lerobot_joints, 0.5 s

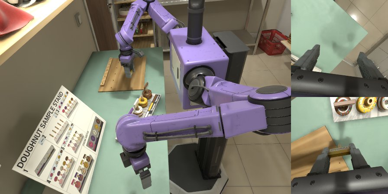R joints 140 51 53 133 -40 -89 117, 357 -164 167, 1 -1 -100, 37 93 -1, 49. L joints 31 125 146 127 89 89 -172, 334 440 171, 0 0 -100, -34 94 0, 94. Torso joints 778. Base. Camera 283 779 780, 0 -76 -65, -99 8 -10
{"right_j1.pos": 139.8, "right_j2.pos": 50.8, "right_j3.pos": 52.6, "right_j4.pos": 133.4, "right_j5.pos": -39.8, "right_j6.pos": -88.7, "right_j7.pos": 116.7, "right_grip.pos": 52, "left_j1.pos": 31.5, "left_j2.pos": 124.8, "left_j3.pos": 145.8, "left_j4.pos": 127.0, "left_j5.pos": 88.8, "left_j6.pos": 89.2, "left_j7.pos": -171.8, "left_grip.pos": 100, "t1.pos": 777.9, "forward.pos": 0.0, "left.pos": 0.0, "turn_left.pos": 0.0}

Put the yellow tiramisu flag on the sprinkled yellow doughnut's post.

{"right_j1.pos": 136.2, "right_j2.pos": 26.2, "right_j3.pos": 62.4, "right_j4.pos": 130.3, "right_j5.pos": -37.3, "right_j6.pos": -74.5, "right_j7.pos": 131.6, "right_grip.pos": 45, "left_j1.pos": 31.4, "left_j2.pos": 124.7, "left_j3.pos": 145.9, "left_j4.pos": 127.0, "left_j5.pos": 88.8, "left_j6.pos": 89.3, "left_j7.pos": -171.8, "left_grip.pos": 100, "t1.pos": 777.5, "forward.pos": 0.0, "left.pos": 0.0, "turn_left.pos": 0.0}
